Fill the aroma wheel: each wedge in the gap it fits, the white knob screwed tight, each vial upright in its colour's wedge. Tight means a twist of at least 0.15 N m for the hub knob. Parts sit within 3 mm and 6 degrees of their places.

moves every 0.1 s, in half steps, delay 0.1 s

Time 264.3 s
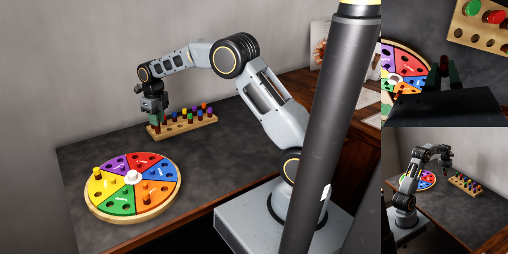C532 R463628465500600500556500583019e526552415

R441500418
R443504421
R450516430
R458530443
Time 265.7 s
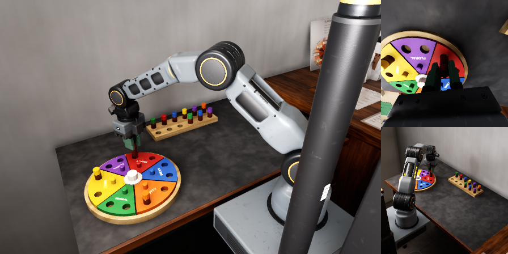C532 R446636441500600500556500583019e516554405

R500516498
R500516500
R500522502
R500514500
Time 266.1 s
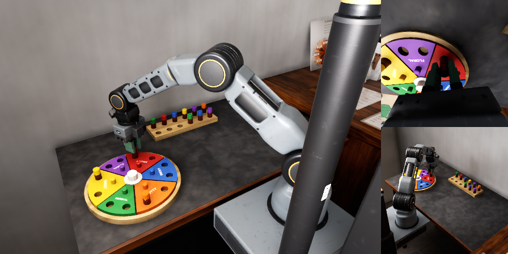C532 R446639440501600501556499583019e515556405

R500508500
hold
R500502502
hold
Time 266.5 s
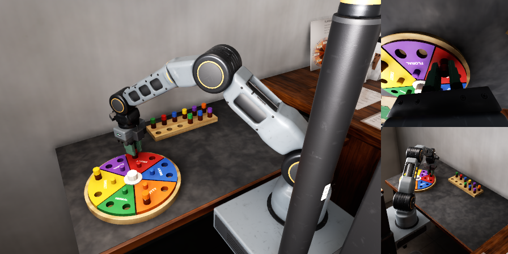C532 R446641440501600501556499583019e514556406

hold
R500502500500500500515
R500502500500500500510
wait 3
R500500500
